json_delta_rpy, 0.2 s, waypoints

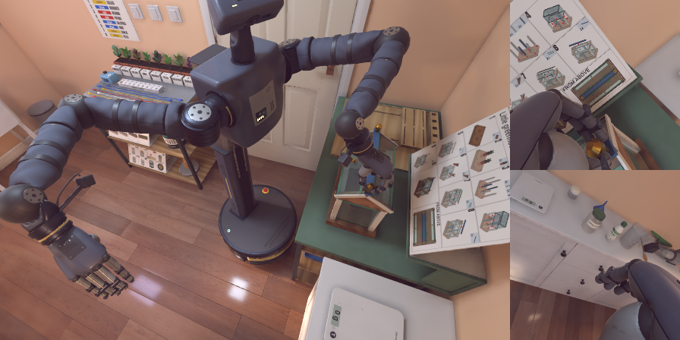R 160 -620 358, 0 0 -100, 100 0 0, 96, tips 15 -12 123, 21 106 124, 4 106 125, -13 107 122, -28 104 102. L 529 -11 283, 4 -4 -100, -97 -22 -3, 13, tips 17 -33 123, 24 -59 124, 6 -64 125, -10 -40 63, -21 -39 57. Base. Camera 560 -512 913, -44 43 -79, 77 64 -8

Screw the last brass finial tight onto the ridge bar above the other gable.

{"right": {"position": {"x": 0.0, "y": 0.0, "z": 0.1}, "rotation": {"roll": -0.1, "pitch": 0.0, "yaw": 0.0}, "thumb": {"thumb_x": 0.0, "thumb_y": 0.1, "thumb_z": 0.0}, "index": {"index_x": 0.0, "index_y": -0.1, "index_z": 0.0}, "ring": {"ring_x": 0.0, "ring_y": -0.1, "ring_z": 0.0}}, "left": {"position": {"x": -0.1, "y": 0.3, "z": 0.7}, "rotation": {"roll": -0.6, "pitch": 0.1, "yaw": -25.8}, "grip": 0.00, "thumb": {"thumb_x": -0.5, "thumb_y": -12.4, "thumb_z": -4.3}, "index": {"index_x": -1.0, "index_y": 5.9, "index_z": -1.9}, "middle": {"middle_x": -0.1, "middle_y": 6.7, "middle_z": -2.5}, "ring": {"ring_x": -0.1, "ring_y": 0.0, "ring_z": -2.3}, "little": {"little_x": 0.2, "little_y": -0.6, "little_z": -2.2}}}
